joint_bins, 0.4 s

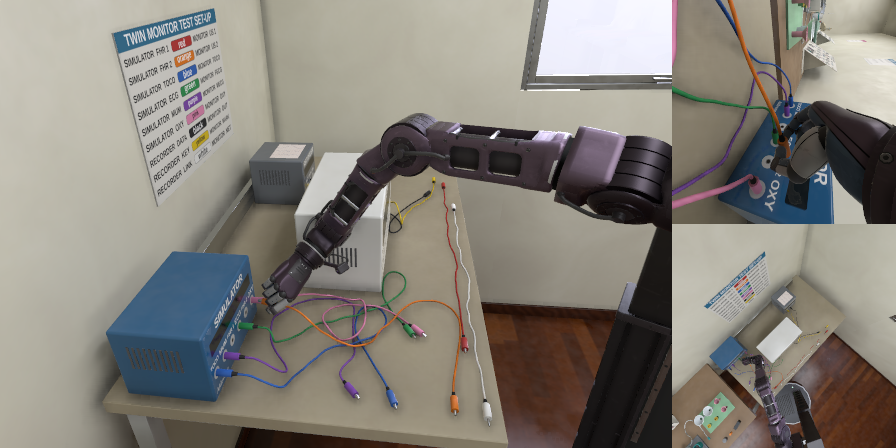R joints -39 97 -50 63 87 53 -20, 259 -696 74, 38 -63 -67, 88 48 5, 3, tips 15 28 90, 16 48 91, 6 38 52, -9 36 46, -19 36 42. Torso joints 714. Base. Camera 735 -130 666, -68 -54 -49, -61 79 -4

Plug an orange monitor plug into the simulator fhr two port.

122 179 75 186 178 176 116 0 129 135 124 129 123 123 128 128 128 128 128 128 128 128 128 128 128 128 128
